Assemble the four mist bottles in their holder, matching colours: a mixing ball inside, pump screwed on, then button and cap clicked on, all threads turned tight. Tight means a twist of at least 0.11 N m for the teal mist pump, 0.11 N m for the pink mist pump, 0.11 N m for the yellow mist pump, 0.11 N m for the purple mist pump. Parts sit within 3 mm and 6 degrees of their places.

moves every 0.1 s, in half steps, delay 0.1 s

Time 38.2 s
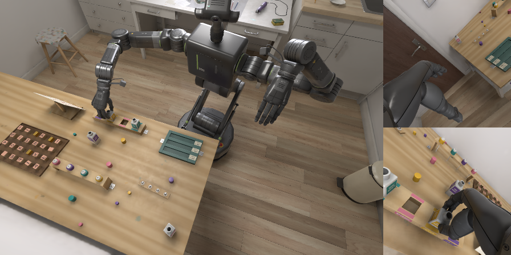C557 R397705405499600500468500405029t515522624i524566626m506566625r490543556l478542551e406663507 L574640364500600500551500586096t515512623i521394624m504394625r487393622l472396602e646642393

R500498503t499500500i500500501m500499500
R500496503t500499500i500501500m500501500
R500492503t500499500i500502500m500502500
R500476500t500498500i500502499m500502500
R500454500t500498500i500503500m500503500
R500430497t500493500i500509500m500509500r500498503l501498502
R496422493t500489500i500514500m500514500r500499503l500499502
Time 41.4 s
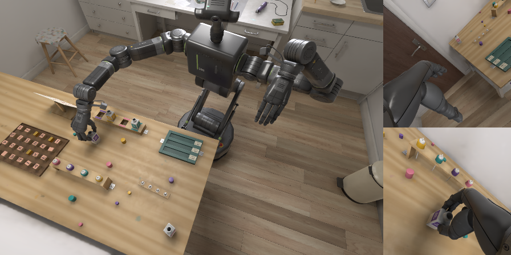C557 R381707373500600500463500407031t515520625i524566626m507566626r490540566l479540559e411665471 L574640364500600500551500586096t515512623i521394624m504394625r487393622l472396602e646642393

R501476507t501517496i499494498m499494497r500500497l500500497
R501456518t502520495i499492497m499492496
R498448554500498500500r500500497e481476553
R495452592i498490498m500491497r500500497l501501498
R491460617500498500500l501501498
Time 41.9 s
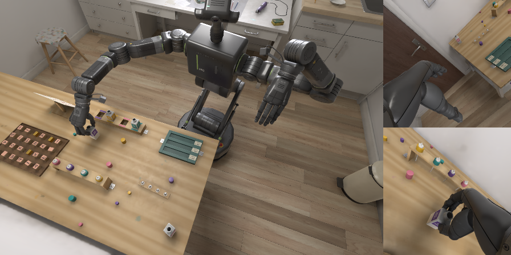C557 R381699380500600500464500407029t515523624i524567625m506567625r490540563l478540556e410662475 L574641363500600500551500586096t515512623i521394624m504394625r487393622l472396602e646642393

R492464624t501518496r500500497l501501498
R494474623500498497500i499490497l500500498
R496486613501496499500r500501497l500500498
R498504581
R500518547r500501498l500501498
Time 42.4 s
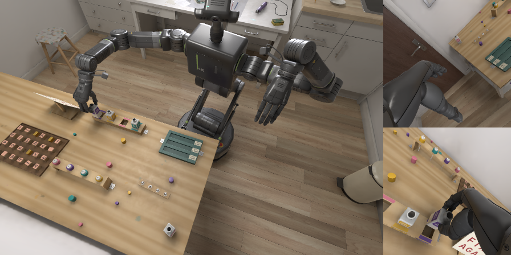C557 R380693408500600500465500406029t515522624i524566626m507566625r490540559l479541553e406660503 L573640364500600500551500586096t515512623i521394624m504394625r487393622l472396602e646642393

R501516518
R500506506
Rr500501499
hold
hold
R500504500499500499500r499501499l500500499
